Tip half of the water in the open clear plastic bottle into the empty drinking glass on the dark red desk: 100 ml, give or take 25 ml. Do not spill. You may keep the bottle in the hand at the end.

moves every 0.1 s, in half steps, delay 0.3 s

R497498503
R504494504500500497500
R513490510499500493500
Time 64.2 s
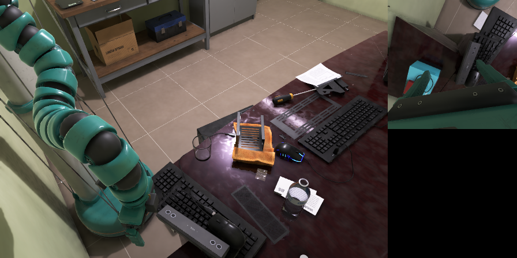C548 R463666320500600500512500599110e419608352

R530482518496502487500e492508491
R548472528496502482500e489520486
R565464534496502473500
R579456540493504467500
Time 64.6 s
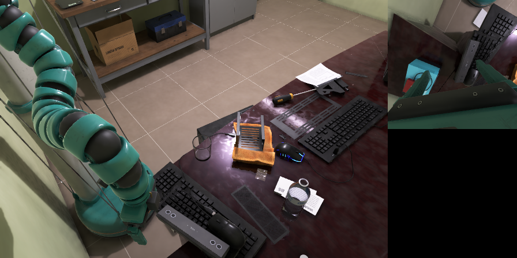C548 R466665321503600499513500599110e419608352

R586454544493504465500
R588456546494504463500
R586456544494504463500
R585458546492504463500
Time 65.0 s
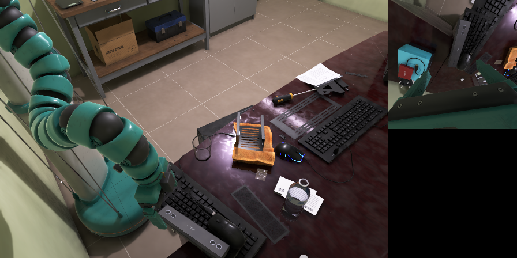C548 R481657328522597494515502599110e417610351

R585460546492504463500
R586460547492504463500
R586460544493504465500
R585460543493504465500
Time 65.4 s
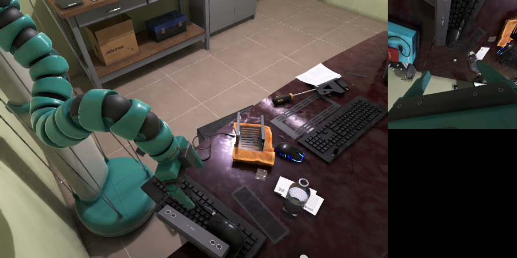C548 R499648337546588488519503598110e419612354

R585460543493502462500
R583460544492504463500
R580464544492504463500
R582466546492504463500
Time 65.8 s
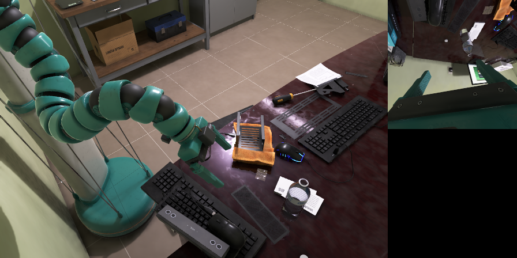C548 R518640346566573482523503597110e424615361

R580466544492504463500
R582464546492504463500
R576468543492504466500
R566472538492504469500
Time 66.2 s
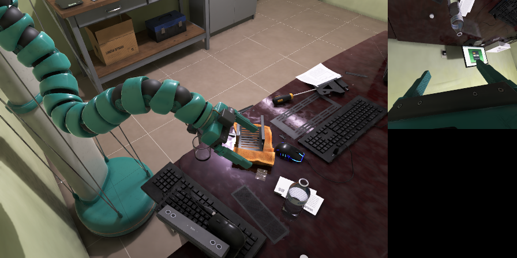C548 R536633354582552477526502597110e430620370

R549478533493502476500
R530488521496502484500
R516492513497502492500
hold
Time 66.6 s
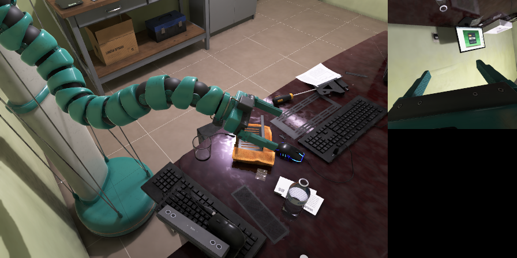C548 R551627362591531473529500596110e439625381

hold
hold
hold
hold
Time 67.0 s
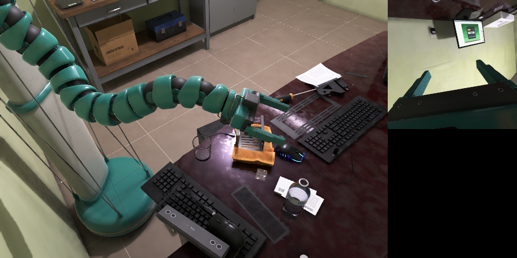C548 R555625364592526471530500596110e442626386

R497498503
R496496504
R496496504
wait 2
R499498504
R499504504
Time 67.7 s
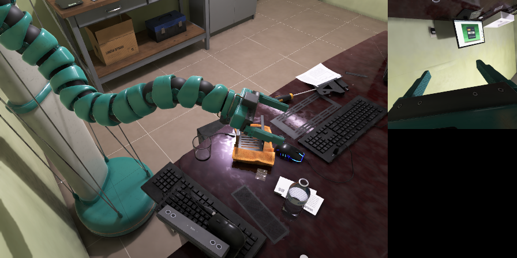C548 R554625364592526471530500595110e442626386

R497512503e497508497
R497520503
R497528500e499530499
R499534501e499536501
Re496514501
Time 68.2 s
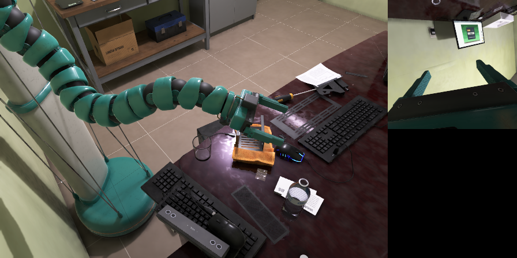C548 R554628365592526472529500596110e442627386

R497506503e494490500
Re500506486
R497500503e501506490
R501508501e503512492
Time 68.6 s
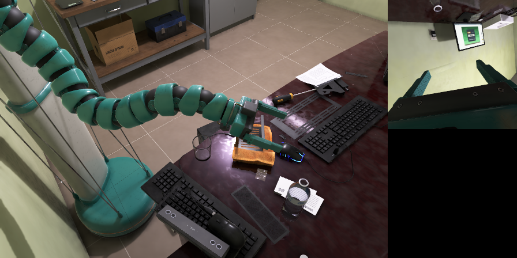C548 R555632364592526472529500596110e442632387

R500524503e501528496
Re496514501
R499502504500500497500e494490497
Re497500492
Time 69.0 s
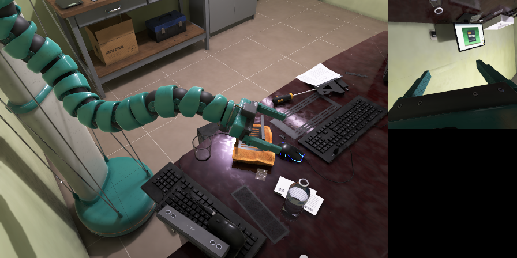C548 R554635364592526471530500596110e442634386

R497500500e499502496
R500496503e503504494
Re501504496
R499494501e500488497
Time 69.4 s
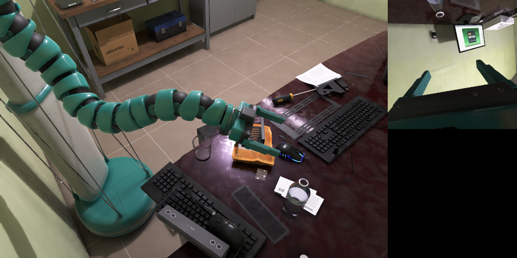C548 R554637364592526471530500595110e441636386

Re503504492
Re504514490
R499498501e501508493
R500516503e503516494
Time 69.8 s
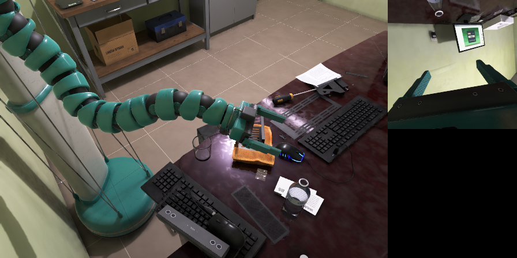C548 R554637365592526472529500596110e441636387

R500530506e503532500
R497522503500500500500e504532499
Re501508493
R497502506e496490493
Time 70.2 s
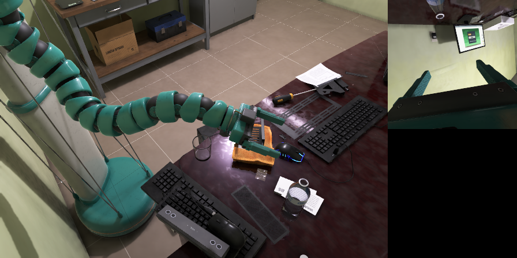C548 R554640364592526471530500596110e441638386

Re499492487
R497510500e501516490
R499530501e503540497
Re504532499
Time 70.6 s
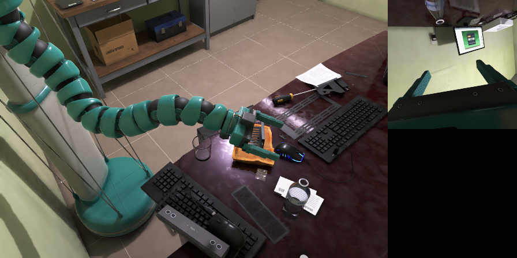C548 R555643365592526472529500596110e442642387

R499500504e496492499
Re496494487
R497510500e501518493
R499532501e504540499
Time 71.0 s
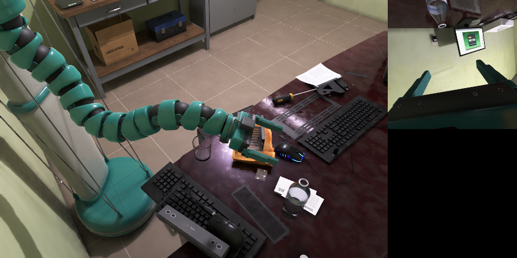C548 R555647365592526472529500596110e442647387

R500536503e501536501
R500528503e503528500
R499522504e503522500
Re501514496
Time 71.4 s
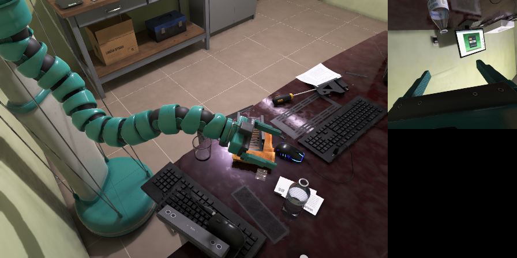C548 R554652364592526472529500596110e441651386

Re497492494
R497508503e500504492
R499522501e504528496
R499536501e503544500
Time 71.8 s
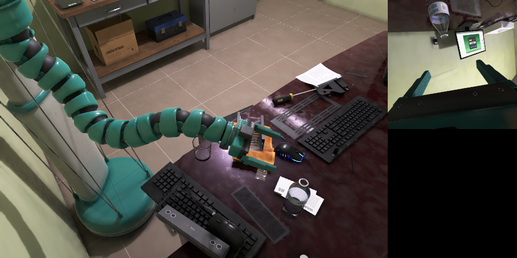C548 R554655365592526472529500596110e442655387

R499544501e503546500
R497546503e500548500
R497544503e501548501
R499542501e501546501
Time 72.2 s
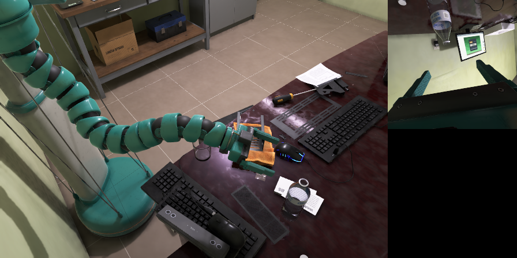C548 R554662364592526471530500596110e441660385

R499542501e503546500
R497544503e501548501
R497544503e503546500
R500544503e501546501
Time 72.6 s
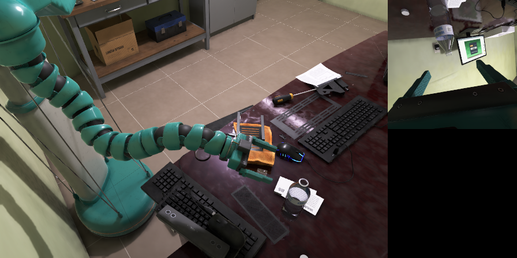C548 R554671364592526471530500596110e441670386

R499530501e501534499
R499526501e499530499
Re501524499
Re499490499
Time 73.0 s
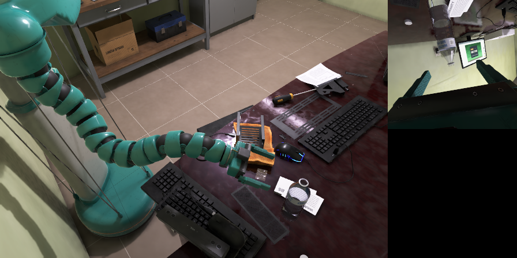C548 R554681364592526472529500596110e441680386

Re494484491
R497498503e503510489
Re503506492
R500498500e499488493
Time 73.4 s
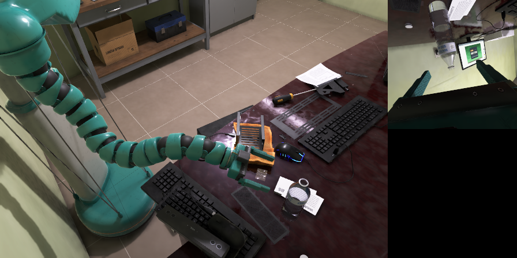C548 R555684365592526472529500596110e442683387

R499496501e496490493
R497504500e504510493
R499516501e504528496
R499526501e503538497
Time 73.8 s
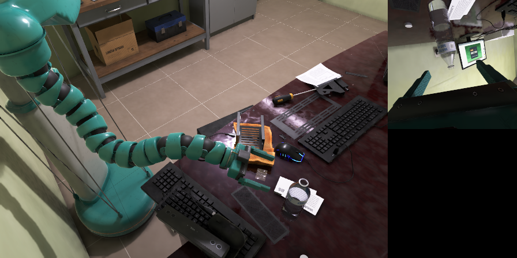C548 R554684365592526472529500596110e441682387

R499528501e504536499
R499518504e501524499
R499510504e500512500
hold
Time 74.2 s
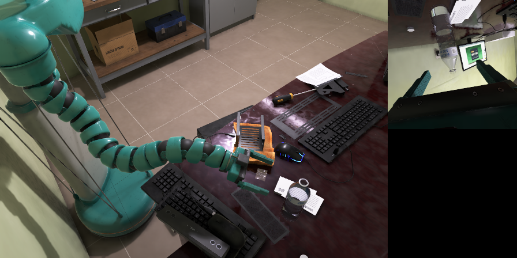C548 R554688364592526471530500596110e441687385

R499502501
hold
hold
hold
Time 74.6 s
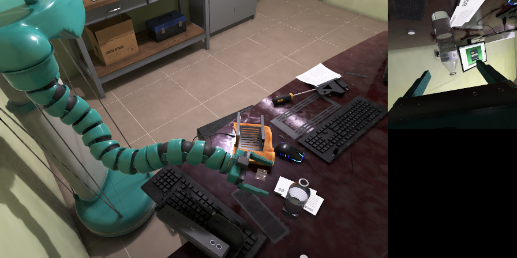C548 R554690365592526471530500596110e442691385

R508504497
R523508489
R540516480
R552522476
R559526475
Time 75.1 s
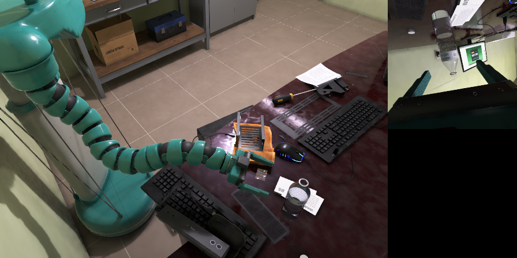C548 R555691364592526471530500596110e442690386

R561532476
R558532479
R555528482
R548524486
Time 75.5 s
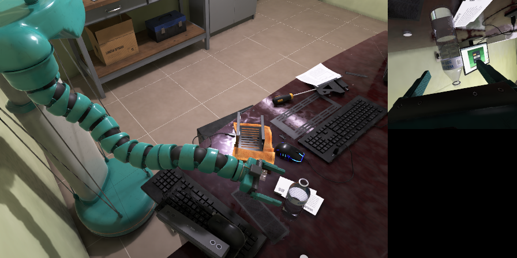C548 R566696358592526472529500596110e453690391

R538518490500500500460
R523510494500500500460
R513504499499500499460
R506498500
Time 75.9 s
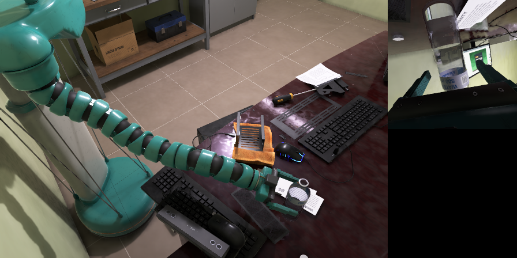C548 R578703354592526472529500596110e466686393

R500498500500500500460
R497498503499500501469
R497498503
R497498503500500500500
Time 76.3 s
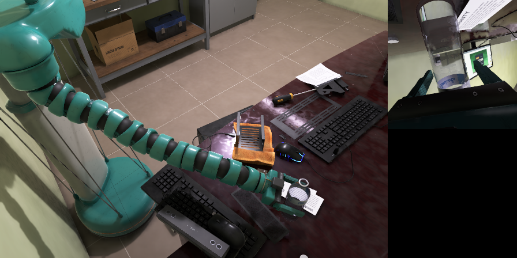C548 R582705353592525472529500596087e470683391

hold
hold
R497498503500500500496
hold
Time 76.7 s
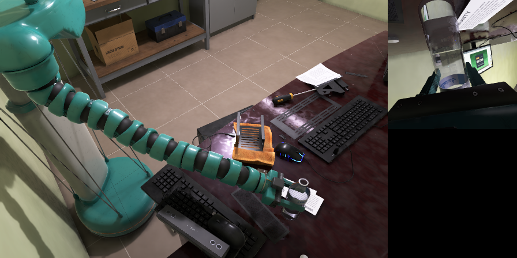C548 R582705353592526471529500596059e470683391

hold
R500486503
R499472504
R497442503
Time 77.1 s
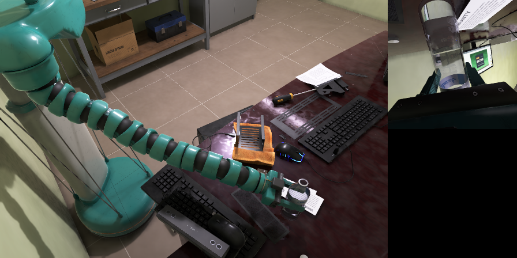C548 R582705353592526472530500596058e470683391

R494422506
R483412523
R467414541500500500500
R455422559
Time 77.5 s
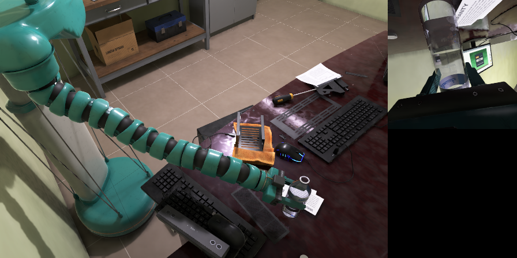C548 R582700353592526472529500596058e470681392

R447434572500500500500
R442452580501498501500
R440458585
R437466587507498499500
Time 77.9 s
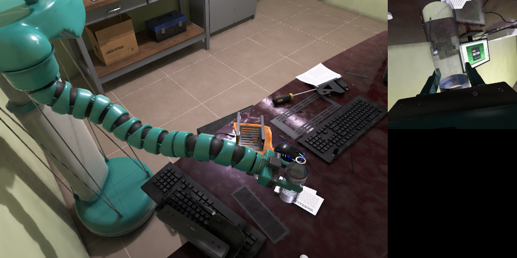C548 R576683361592526472529500596058e464677396

R437472590514498497500
R436482592517498497500
R436488589518498499500
R440494587520496497500
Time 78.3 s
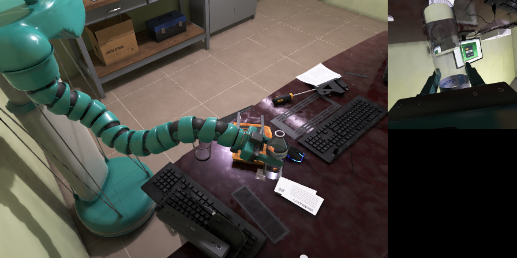C548 R563674378592528473529498596058e452677396

R442496583520496497500
R440498582521498496500e484538521
R436498583524498496500
R435498587525498494500
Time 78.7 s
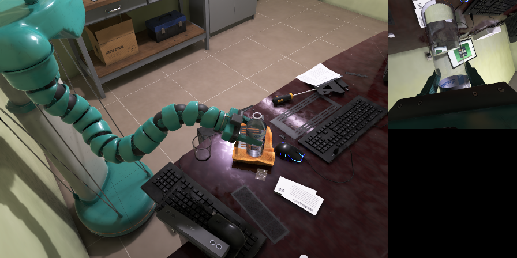C548 R549671397593529478527485595058e443678394

R436504589525498494500
R436508592528498494500
R436510592531498494500
R437510590533498493500
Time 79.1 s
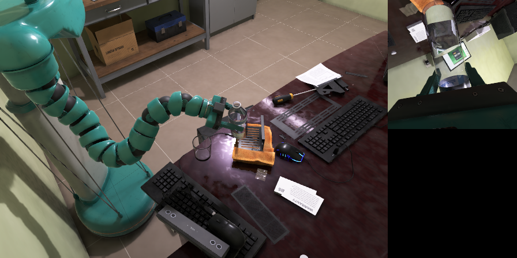C548 R536672415594530484525470592058e439685399

R437514587534498492500
R447516572533500493500
R462512555530500493500e463550562
R470512544527498493500e457560585
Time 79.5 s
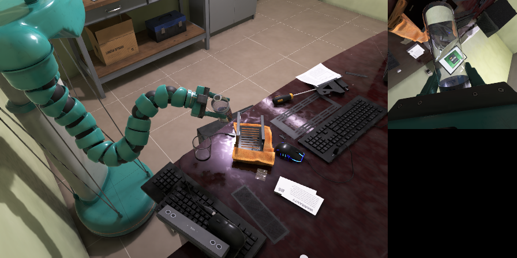C548 R522674435596528492521450584058e433693410

R474516537527500493500e450556586
R476520532530500493500e449546562
R482524527534500492500e450540538
R490526516535500490500
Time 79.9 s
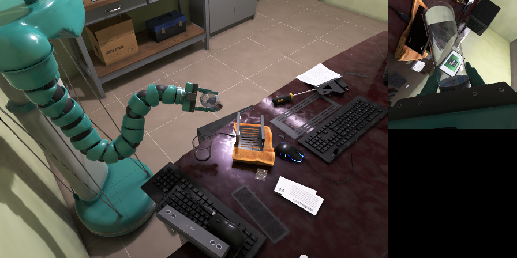C548 R513677447597524499518431571058e424704424

R496526510537500489500
R497528506537500489500
R497528503534500492500
R499524501531500492500
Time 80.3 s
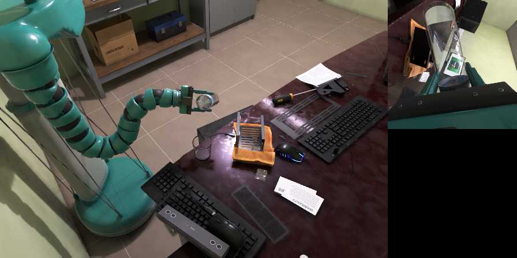C548 R510683453598518504513416552058e414713434

R497518503527500493500
R497512503518500496500
R499506501
hold
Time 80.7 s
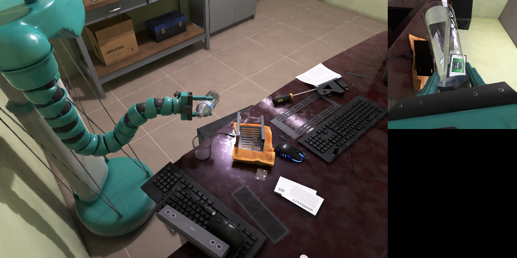C548 R510689453599510507507404529058e405719440

R497498503501500499500
hold
hold
R506516494513498496500
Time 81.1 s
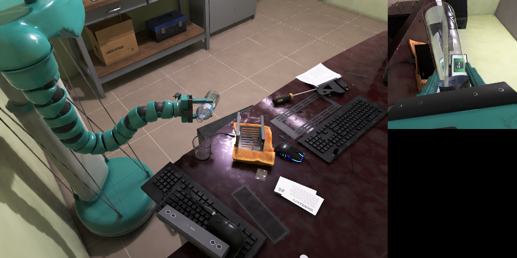C548 R510691453599507508505402521058e402720441

R513534487525498494500
R511544486527500493500
R507536490523502494500
R503522494517500494500
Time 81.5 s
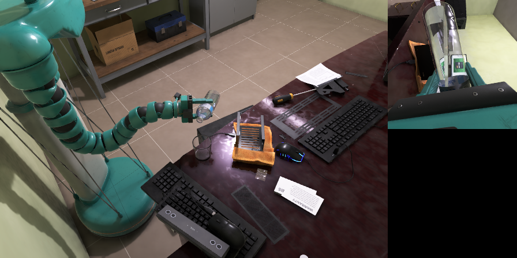C548 R510692453599505509504401517058e402721441

R500508500513500496500
R497498500510500499500
R499492501510500499500
R499490501
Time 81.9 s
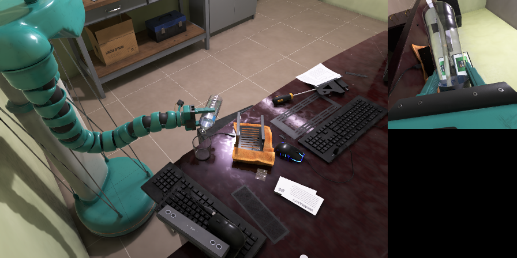C548 R512700450600500509500400500058e399725442

R499492501504500499500
R499492501503500497500
R499494501503500497500
hold
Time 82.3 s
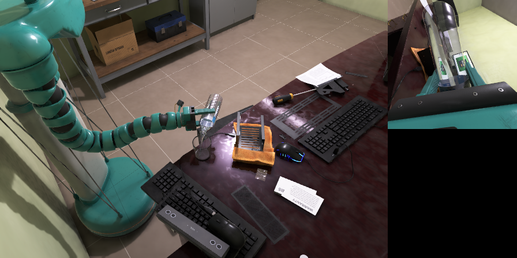C548 R512700450600498509499400493058e398725443

R499494501503500500500
hold
R499496501501500499500
R497496503501500499500
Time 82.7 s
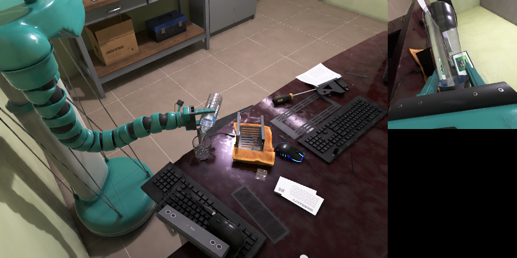C548 R512699450600497509497400491058e398725443

hold
R499496501
R499496501501500499500
hold
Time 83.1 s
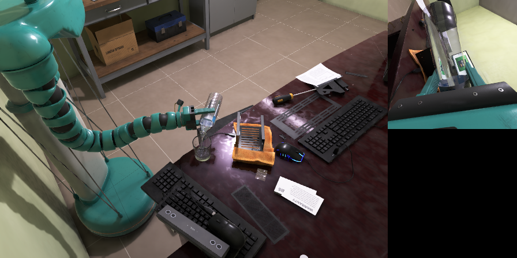C548 R512699450600496509497401490058e398725443

hold
R499496501
R499496501503500500500
hold
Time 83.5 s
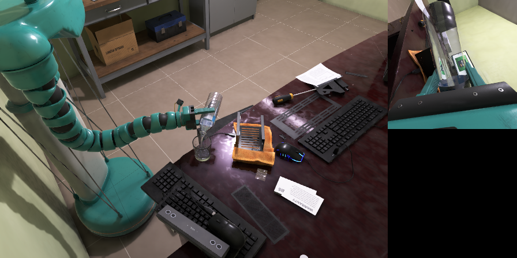C548 R512698450600496509497401489058e398725443

R499496501
hold
R499496501501500499500
hold
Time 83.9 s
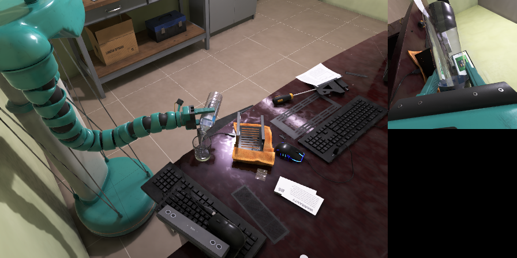C548 R512698450600496509497401487058e398725444

hold
R497496500
R497496500501500499500
R499496501
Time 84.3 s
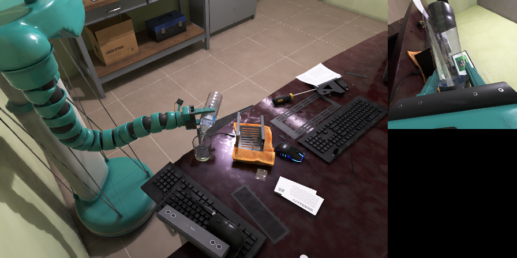C548 R512698450599495509496401486058e398725444

R500498503500500500500
R499506504492500503500
R499514504482500504500e501504484
R499510504470500507500e507502479
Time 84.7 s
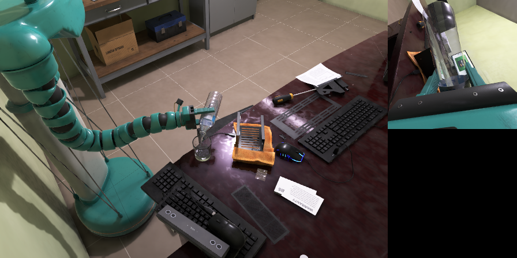C548 R512697449599495509496401486058e398725444

R499500504465500510500e514496480
R499484504463500511500
R499470504462500510500
R499464501462500510500
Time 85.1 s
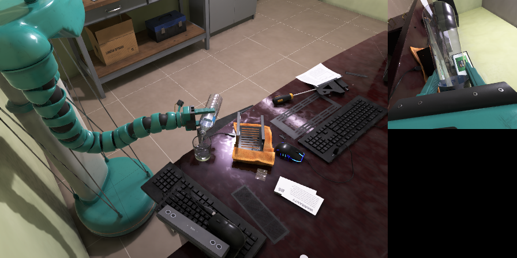C548 R512699450600499509499400498058e399725441

R497464500462500510500
R497466500462500510500
R499466501463500508500
R499464501463500508500e543466472
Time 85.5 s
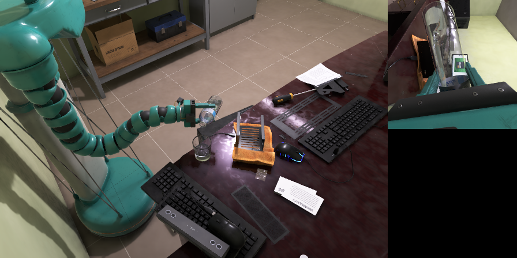C548 R512694450599509508507404527058e405722437

R499468501463500508500e544462470
R499472501462500510500
R497474500462500510500
R497472500463500508500
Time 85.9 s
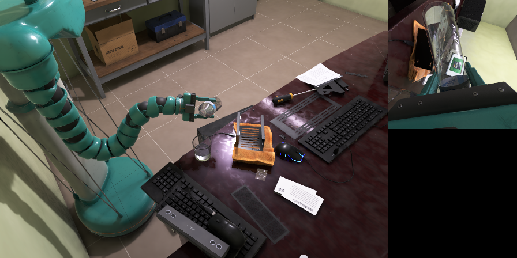C548 R512688450598518504513416553058e413715431

R497472500463500508500
R499476499462500510500
R497482500462500510500e527468507
R499482501463500508500e523474514
